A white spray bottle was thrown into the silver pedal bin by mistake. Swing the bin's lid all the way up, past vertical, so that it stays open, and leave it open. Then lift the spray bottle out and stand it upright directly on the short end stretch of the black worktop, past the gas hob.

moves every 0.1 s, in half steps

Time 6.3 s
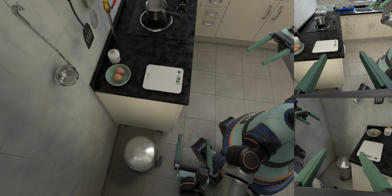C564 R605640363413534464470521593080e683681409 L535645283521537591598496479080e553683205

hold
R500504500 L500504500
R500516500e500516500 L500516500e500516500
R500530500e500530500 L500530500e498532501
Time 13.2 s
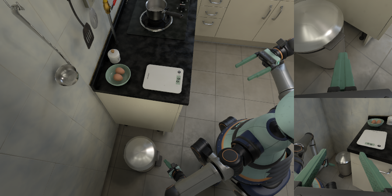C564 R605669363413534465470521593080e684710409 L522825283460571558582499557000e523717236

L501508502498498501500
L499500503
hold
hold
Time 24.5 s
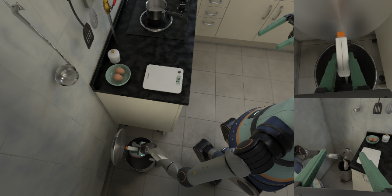C564 R605618363413534464470521593080e683660409 L466804299445583510518500598024e539710254

R502484499e504484500 L500478500e501482506
hold
hold
L501494502
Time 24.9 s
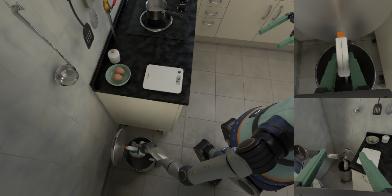C564 R605617363413534464470521593080e684658409 L466803299445583510518500598024e539707255

hold
hold
hold
Le487490500
Le478480501
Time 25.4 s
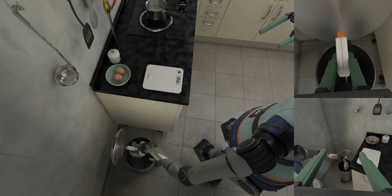C564 R605617363413534464470521593080e683658409 L466803299445583510518500598024e538707255

Le478480501
Le480484501
Le480482504
Le480482506
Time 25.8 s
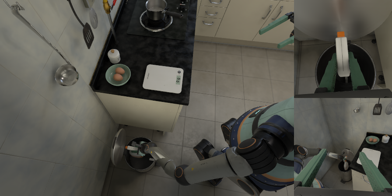C564 R605617363413534464470521593080e683658409 L466802299445583510518500598024e534703256

Le481482508
L502492499e480482506
L504472498500502500500e477470483
L508442498500504500500
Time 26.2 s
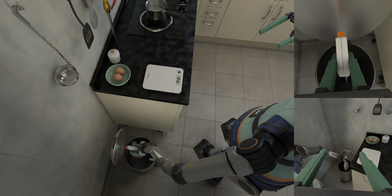C564 R605617363413534464470521593080e683658409 L466801299445583511519500598024e530698256

L509412495501504502500
L511394499501506502500
L511386499501508502500
L512386501502508504500
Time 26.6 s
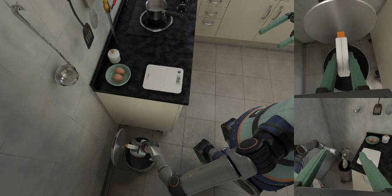C564 R605616363413534464470521593080e683658409 L469781298447584512523500597024e525682244

L511384503502508504500
L510384506502508504500
L506382511502508504500
L504382516502508504500
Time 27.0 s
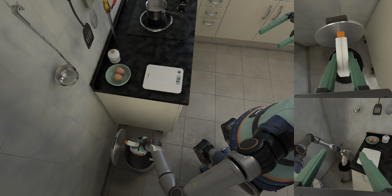C564 R605616363413534464470521593080e683658409 L471757299448584515528500596024e524665235

L503382519502510504500
L501384524502510504500
L499384528502510504500
L499384532503512505500
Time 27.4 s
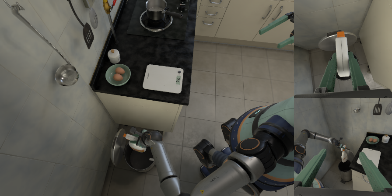C564 R605616363413534464470521593080e683658409 L472736302449584518533500594024e525654231

L496384531503512505500
L496384531502512504500
L499384532504512503500
L499386532505510504500
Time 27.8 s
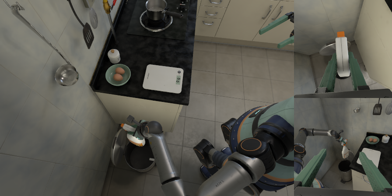C564 R605616363413534464470521593080e683658409 L472710309451584523542500591024e526650229

L499386532503510505500
L499388532502512504500
L499386532504512503500
L498388530505510504500
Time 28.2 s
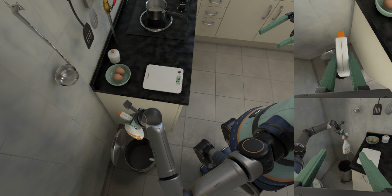C564 R605616363413534464470521593080e683658409 L472687316453584526549501587024e523656235

L500390534505510504500e472518562
L504392538504512503500e472504571
L513392545504514503500e474498584
L519398553504514503500e479486588
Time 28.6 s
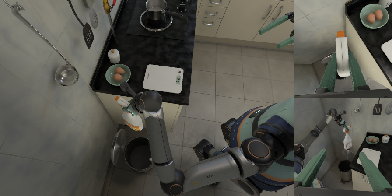C564 R605617363413534465470521593080e683658409 L472667322455584530555501583024e516658253

Re500500500 L527408565505514502500e486462575
L536416572504516503500e495444564
L546428578504518503500e499442555
L554440585504518503500e505444552
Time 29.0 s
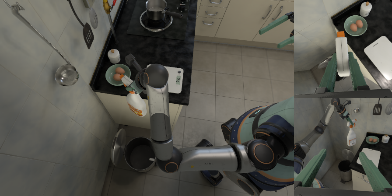C564 R605616363413534464470521593080e683658409 L480647339459584536566500575024e514648268

L558456587504518503500e508450550
L560468588501518502500e511456551
L563478589501518502500e513466554
L565488588501516502500e515480562
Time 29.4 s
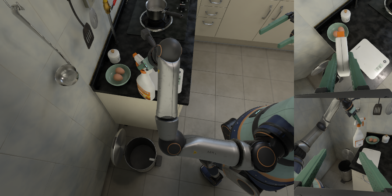C564 R605616363413534464470521593080e683658409 L491641356463583541574500567024e516638280

L566494590501516502500e519486565
L568496591500516500500e523484569
L567494589500516500500e528486569
L566494587501518502500e531486567
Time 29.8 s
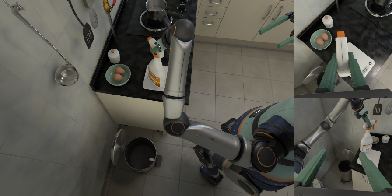C564 R605616363413534464470521593080e683658409 L505641377468583546582500557024e521635296

L566496587501518502500e535486563
L567494589502516499500
L567494589502516499500
L566494587501516502500
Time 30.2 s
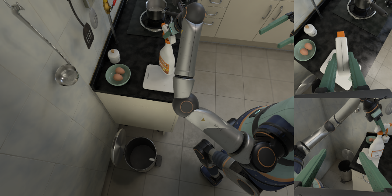C564 R605616363413534464470521593080e683658409 L521641399476583550589499545024e530632311

L567494589501516502500
L566494587501516502500
L556504577503514501500
L541518564503510501500
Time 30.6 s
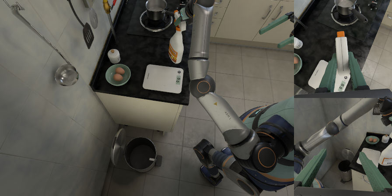C564 R605616363413534464470521593080e683658409 L535642418481583553594500534024e546629325

L522534545500506500500
L506544524
L496540509
L496530502
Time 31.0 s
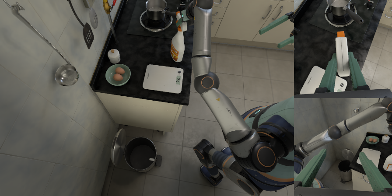C564 R605616363413534464470521593080e683658409 L537652425483583553595500531024e549633329

L500520500
L501516497
L501508497
L501500497500502500500
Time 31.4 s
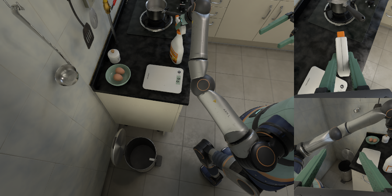C564 R605616363413534464470521593080e683658409 L537656425482583553595500531024e547636329

hold
hold
L500502500500500500526
hold
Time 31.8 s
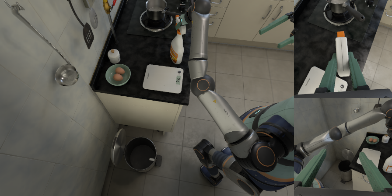C564 R605616363413534464470521593080e683658409 L537656425483583554595500530027e547636329

hold
hold
hold
hold
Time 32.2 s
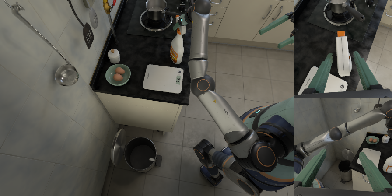C564 R605616363413534464470521593080e683658409 L537656425483583553595500530050e547636329

L499500498500500500505
L503484489
L508466477500500500509
L511444465e486470482
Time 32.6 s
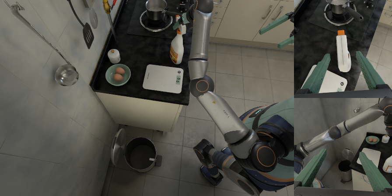C564 R605616363413534464470521593080e683658409 L538651422483583554595500530063e546635327

L512434455500500500509e484462474
L515428451
L516428453499500498506
L514434459
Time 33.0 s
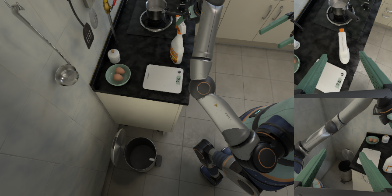C564 R605616363413534464470521593080e683658409 L541635412483583554595500531078e543627322

L511446465
L508460473
L506472481
L504484491
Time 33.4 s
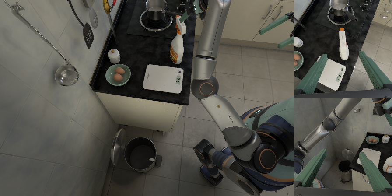C564 R605616363413534464470521593080e683658409 L543627407483583554595500531078e544622320

L501496497
hold
hold
hold
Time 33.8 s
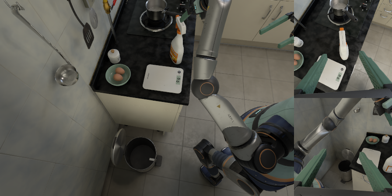C564 R605616363413534464470521593080e683658409 L543627407483583553595500531078e544622320

L500500500
hold
hold
hold
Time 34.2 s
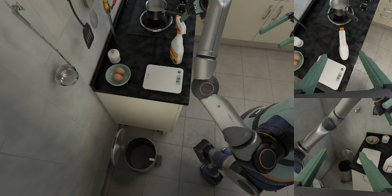C564 R605616363413534464470521593080e683658409 L543627407483583553595500531078e544622320

done
